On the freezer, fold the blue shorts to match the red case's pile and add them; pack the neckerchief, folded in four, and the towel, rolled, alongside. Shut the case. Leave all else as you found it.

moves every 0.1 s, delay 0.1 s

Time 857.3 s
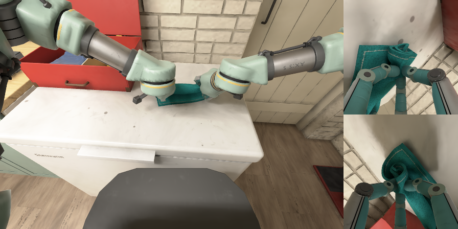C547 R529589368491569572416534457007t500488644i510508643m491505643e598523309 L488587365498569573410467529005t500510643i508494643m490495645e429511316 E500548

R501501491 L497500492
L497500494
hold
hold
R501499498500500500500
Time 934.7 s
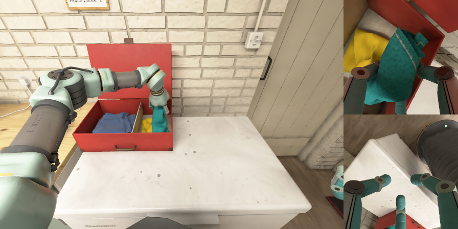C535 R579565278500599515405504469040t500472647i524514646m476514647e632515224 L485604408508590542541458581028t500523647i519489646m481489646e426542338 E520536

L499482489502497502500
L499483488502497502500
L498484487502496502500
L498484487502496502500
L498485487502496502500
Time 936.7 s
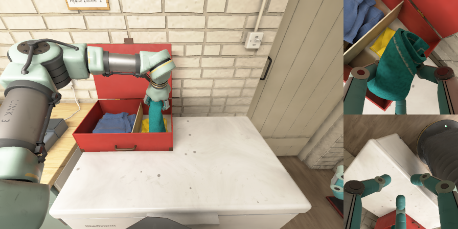C535 R579565278500599515405504469040t500472647i524514646m476514647e632515224 L482585389488587549524455586028t500523647i519489646m481489646e424525334 E520536

hold
hold
hold
hold
hold
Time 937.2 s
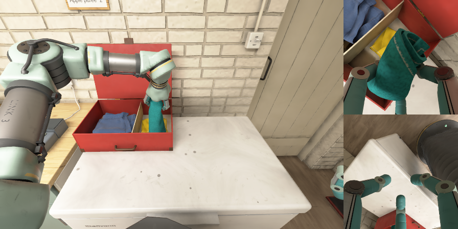C535 R579565278500599515405504469040t500472647i524514646m476514647e632515224 L482584389488587548524455586028t500523647i519489646m481489646e424525334 E520536

hold
hold
hold
hold
hold
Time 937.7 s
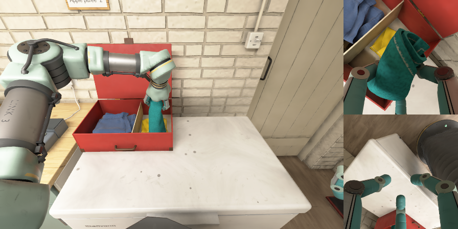C535 R579565278500599515405504469040t500472647i524514646m476514647e632515224 L482584389488587548524455586028t500523647i519489646m481489646e424525334 E520536

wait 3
L499500497499500500500
L500501494496500499500
L500503491493500498500
L500504489491500497500
L501505490490501496500
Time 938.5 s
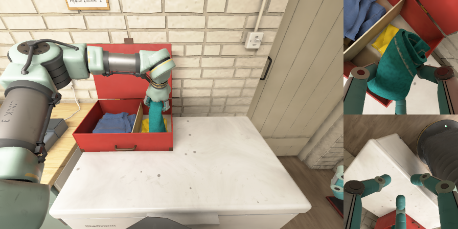C535 R579565278500599515405504469040t500472647i524514646m476514647e632515224 L482585387490589544524459588028t500523647i519489646m481489646e424525334 E520536

L504506493490501496500
L508507496491501496500
L511509497493502497500
L512509499494502497500
L510508501495503497500
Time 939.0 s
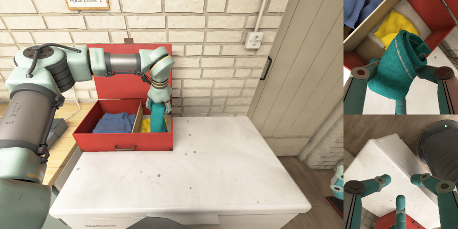C535 R579565278500599515405504469040t500472647i524514646m476514647e632515224 L485589385495594533524469592028t500523647i519489646m481489646e424528335 E520536

L507508505495504497500
L504508509497505497500
L502508512498505497500
L501507513499505498500
L500506513499504498500
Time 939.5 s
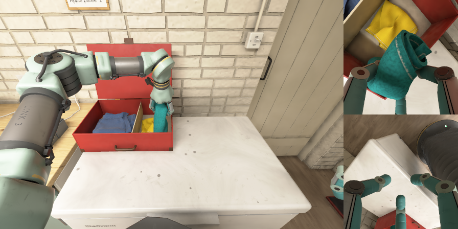C535 R579565278500599515405504469040t500472647i524514646m476514647e632515224 L488593388500596527528474592028t500523647i519489646m481489646e427532336 E520536

L499506513500504499500
L498505513500504499500
L498505514501504499500
L498505514500504499500
L498506514500504499500
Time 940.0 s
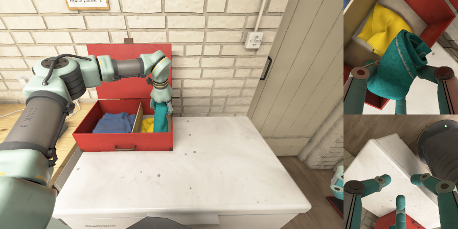C535 R579565278500599515405504469040t500472647i524514646m476514647e632515224 L488596394504596527533473591028t500523647i519489646m481489646e428535338 E520536

L498505514501504499500
L498506513501503499500
L497507512501503499500
L497508511501503499500
L497508511501503499500
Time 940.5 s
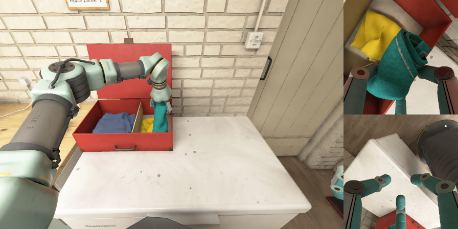C535 R579565278500599515405504469040t500472647i524514646m476514647e632515224 L487599400506596527537473589028t500523647i519489646m481489646e429538338 E520536

L497509511501503499500
L497509512501503499500
L497509511501503498500
L498509511502503498500
L498510510502503498500
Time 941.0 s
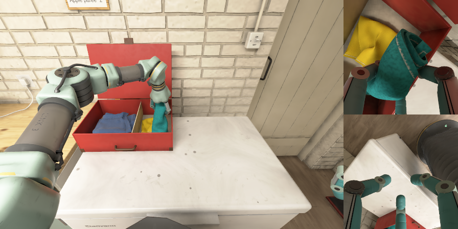C535 R579565278500599515405504469040t500472647i524514646m476514647e632515224 L487603405509596528541471587028t500523647i519489646m481489646e431541339 E520536

L498511509501503499500
L498511509501503499500
L498511508501503498500
L498511508
L498511507501502498500
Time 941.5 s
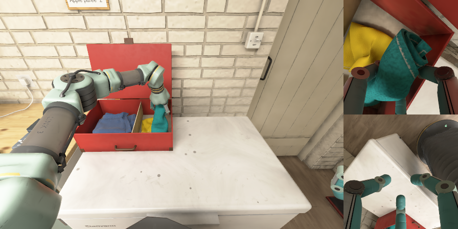C535 R579565278500599515405504469040t500472647i524514646m476514647e632515224 L486608410512595529544469584028t500523647i519489646m481489646e431546340 E520536

L498511507501502499500
L499509505501502499500
L499507503501502499500
hold
L499500500
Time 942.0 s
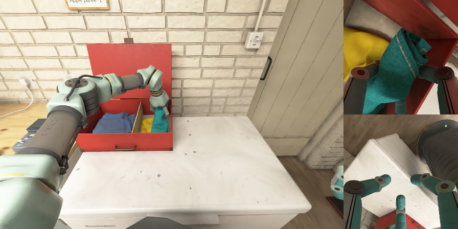C535 R579565278500599515405504469040t500472647i524514646m476514647e632515224 L486613412515594529545467583028t500523647i519489646m481489646e432549340 E520536

hold
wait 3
L500500499
L499502500
L499505501
L499506502499500499500
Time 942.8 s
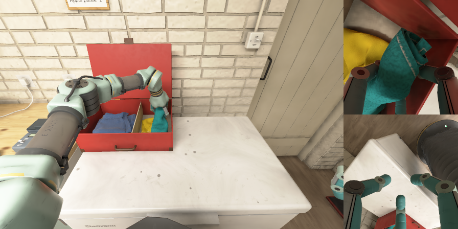C535 R579565278500599515405504469040t500472647i524514646m476514647e632515224 L486613413515594530546467583028t500523647i519489646m481489646e432550340 E520536

L499508502
L499508502
L499509502499500499500
L499509502
L499510502
